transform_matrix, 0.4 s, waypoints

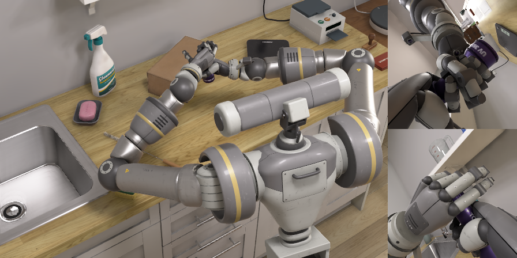R 605 97 256, -32 94 -15, 89 35 28, 0, tips -2 48 92, 15 33 77, 5 32 62, -7 22 58, -14 24 65. L 667 58 301, 100 -9 1, 9 98 -19, 65, tips 12 6 104, 18 -72 106, 4 -72 106, -8 -34 59, -18 -32 53. Camera -750 573 1335, 70 -24 -67, -34 -94 -1
right matrix: -0.315 0.894 -0.318 0.605 0.044 0.348 0.936 0.097 0.948 0.281 -0.149 0.256; gripper: 0.000; thumb: -0.002 0.048 0.092; index: 0.015 0.033 0.077; middle: 0.005 0.032 0.062; ring: -0.007 0.022 0.058; little: -0.014 0.024 0.065
left matrix: -0.003 0.089 0.996 0.667 -0.190 0.978 -0.088 0.058 -0.982 -0.190 0.014 0.301; gripper: 0.065; thumb: 0.012 0.006 0.104; index: 0.018 -0.072 0.106; middle: 0.004 -0.072 0.106; ring: -0.008 -0.034 0.059; little: -0.018 -0.032 0.053

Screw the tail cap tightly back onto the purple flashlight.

right matrix: -0.319 0.893 -0.317 0.604 0.048 0.349 0.936 0.097 0.947 0.283 -0.154 0.256; thumb: 0.006 0.076 0.070; index: 0.014 0.031 0.075; middle: 0.006 0.028 0.058; ring: -0.008 0.023 0.052; little: -0.013 0.023 0.059
left matrix: -0.001 0.089 0.996 0.668 -0.190 0.978 -0.087 0.058 -0.982 -0.190 0.016 0.301; gripper: 0.050; thumb: 0.010 0.017 0.100; index: 0.018 -0.042 0.101; middle: 0.004 -0.045 0.098; ring: -0.009 -0.041 0.075; little: -0.019 -0.038 0.067
